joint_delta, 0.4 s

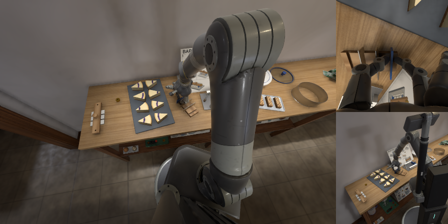R joints -39 28 -9 116 2 38 -42, 486 263 43, 4 6 -100, 60 80 8, 12, tips 0 -19 176, 30 124 157, 0 17 178, -30 125 157. Torso joints 785. Base. Camera 1 179 755, 44 16 -88, 34 -94 0

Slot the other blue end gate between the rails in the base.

R500500500501501499500491t500505500i500500500m500496500r500500500 B500500500
